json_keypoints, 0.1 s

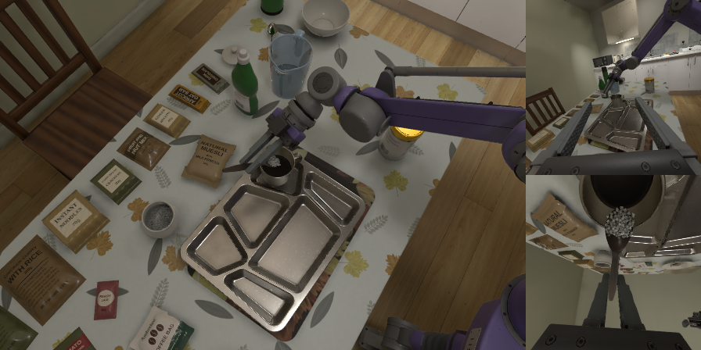R 617 -268 157, 49 67 -56, -80 60 2, 15. L 471 123 285, 18 -98 -7, -98 -17 -11, 80. Camera 468 64 904, 13 -39 -91, -94 -34 1
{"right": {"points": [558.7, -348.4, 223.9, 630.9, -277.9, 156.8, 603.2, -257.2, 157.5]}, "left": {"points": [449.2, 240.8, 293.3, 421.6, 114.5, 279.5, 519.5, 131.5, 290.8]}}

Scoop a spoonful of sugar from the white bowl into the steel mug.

{"right": {"points": [545.1, -366.7, 213.6, 617.8, -283.6, 165.5, 601.8, -271.7, 166.0]}, "left": {"points": [449.4, 240.8, 293.3, 421.8, 114.6, 279.4, 519.7, 131.5, 290.8]}}
